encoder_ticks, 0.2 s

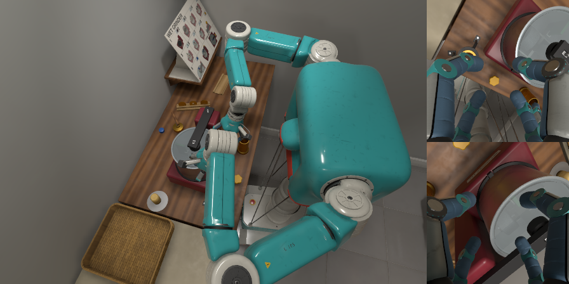R joints 89 36 -75 122 76 -79 112, 359 -19 1120, 25 19 -95, 96 -13 23, 65, tips 0 -39 123, 39 0 123, 0 39 123, -39 0 123. L joints 84 57 -58 123 87 -91 -116, 412 150 1199, 29 -10 -95, 89 -32 31, 46, tips 0 30 123, 30 0 123, 0 -30 123, -30 0 123. Torso joints 578. Base. Camera 305 456 1885, 11 -51 -85, -99 -13 -5
3063,2457,1198,3440,2911,1145,3324,65,0,-39,123,39,0,123,0,39,123,-39,0,123,3002,2692,1384,3449,3033,1010,730,46,0,30,123,30,0,123,0,-30,123,-30,0,123,578,0,0,2048

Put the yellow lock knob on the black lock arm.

3061,2429,1155,3465,2874,1171,3183,65,0,-39,123,39,0,123,0,39,123,-39,0,123,3003,2691,1385,3448,3034,1010,730,46,0,30,123,30,0,123,0,-30,123,-30,0,123,577,0,0,2048
